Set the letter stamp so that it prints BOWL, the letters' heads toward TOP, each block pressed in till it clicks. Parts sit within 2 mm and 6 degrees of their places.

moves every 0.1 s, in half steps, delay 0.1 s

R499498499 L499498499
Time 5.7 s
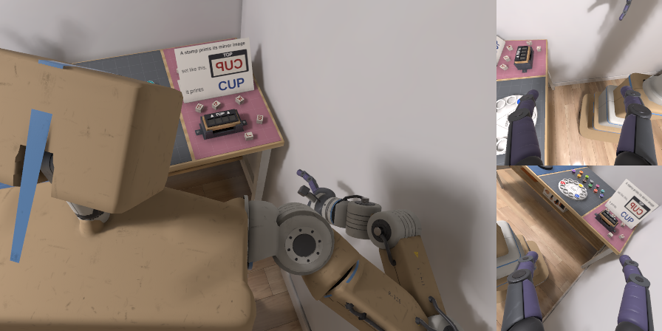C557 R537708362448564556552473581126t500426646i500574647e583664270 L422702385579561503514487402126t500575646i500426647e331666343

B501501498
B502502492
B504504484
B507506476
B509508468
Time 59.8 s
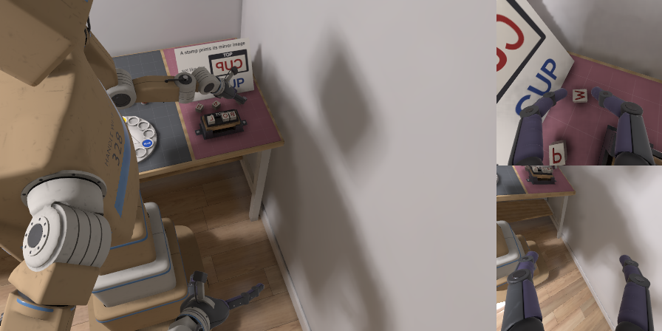C557 R501708309537564567593473474126t500426646i500574647e426664237 L510763500552572546567500426038t500527646i500473646e420704446

L499516501
L497510500
L497506500t500495500i500504500
L497506503
Lt500495500i500504500
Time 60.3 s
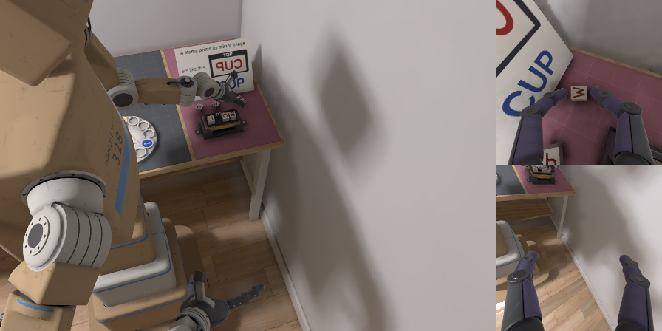C557 R501708309537564567593473474126t500426646i500574647e426664237 L510766500552572546567499426031t500524646i500476646e421704446

L499500501t500495500i500504500
Lt500495500i500504500
Lt500495500i500504500
Lt500499500i500501500
L496496501t500489495i500518493
L496484501t500477489i500534483
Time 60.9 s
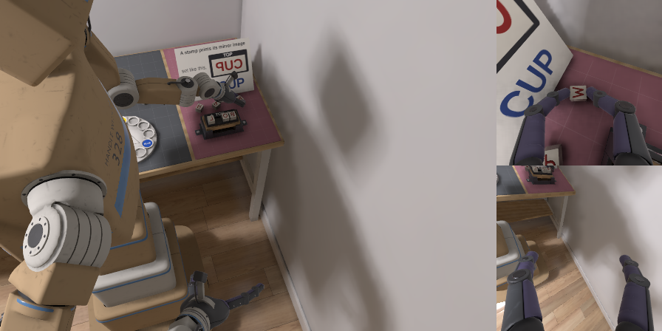C557 R501708309537564567593473474126t500426646i500574647e426664237 L510766500552572546567499426024t500519646i500479647e421703446

L499468501t500470483i500543474
L497454500501500499500e484504503
L495440494504502496500e474506502
L488426484509506489500e455510492
L480420472514510482500t500472485e438512486
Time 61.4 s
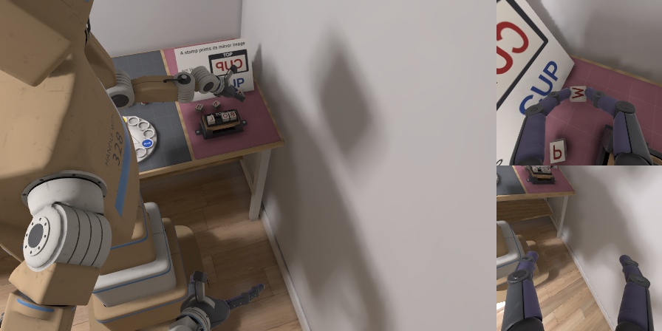C557 R501708309537564567593473474126t500426646i500574647e426664237 L509757500553570547567500425019t500516645i500481646e417705446

L468426456515516481500
L460440441511524485500
L455462430503528494500
L454482426497530506500
L457496428492530515500
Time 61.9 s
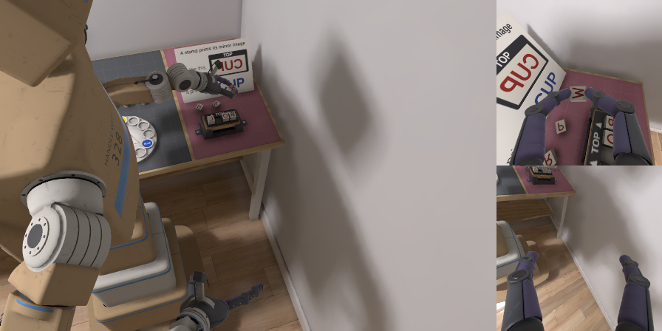C557 R500708309537564567593473474126t500426646i500574647e427664237 L500740484569560540550499414019t500516645i500481646e393706441

L461506436491526519500e461492511
L466514447491522517500
L474520459494518511500
L480530469497514508500
L486536478498510504500
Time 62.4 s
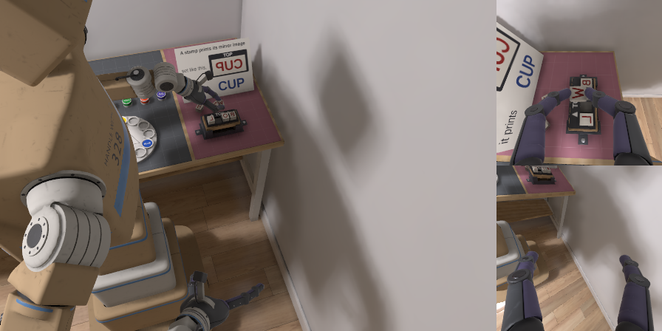C557 R501708309537564567593473474126t500426646i500574647e427664237 L492742469567570523533499406019t500516645i500481646e386705443

L492536488
L496530496
L497516500
L499506501
hold
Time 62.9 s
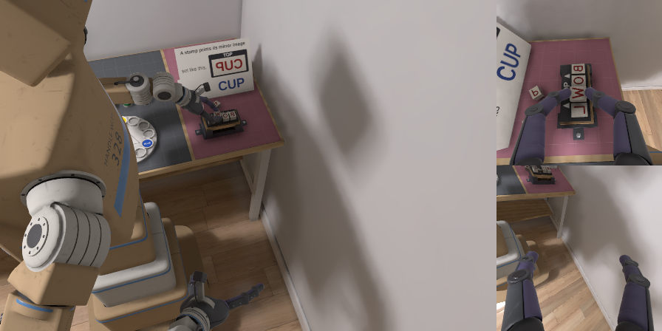C557 R501708309537564567593473474126t500426646i500574647e427664237 L490751466567572520529499404019t500516645i500481646e384704441

hold
hold
L499500501
L500504500500498500500
L500506500
L499506501
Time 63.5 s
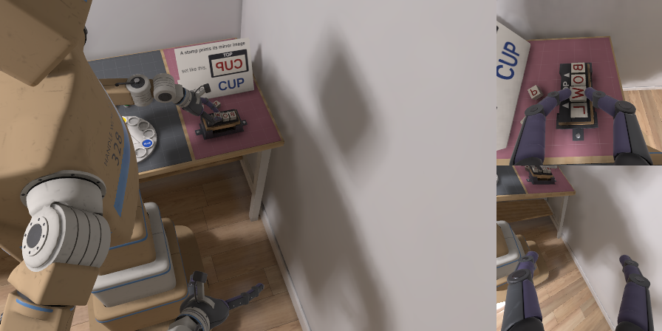C557 R500708309537564567593473474126t500426646i500574647e427664237 L490752466567572520529499404019t500516645i500481646e385705441

L499506501
L499506501
L499504501
L499504501
hold
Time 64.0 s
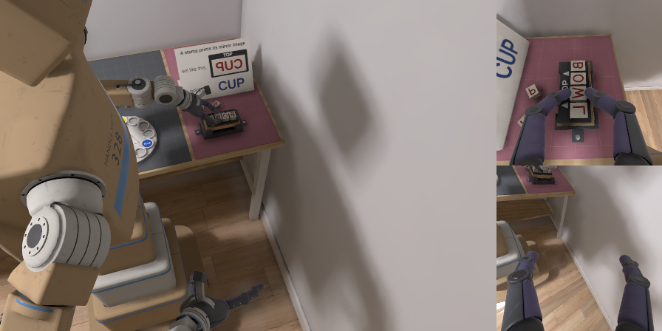C557 R501708309537564567593473474126t500426646i500574647e427664237 L490754466566572520530499404019t500516645i500481646e385705441

hold
hold
L499502501t500466479i500550464
L499508501t500464478i500551462
L497514500t500464477i500551461
L496520501499500501500
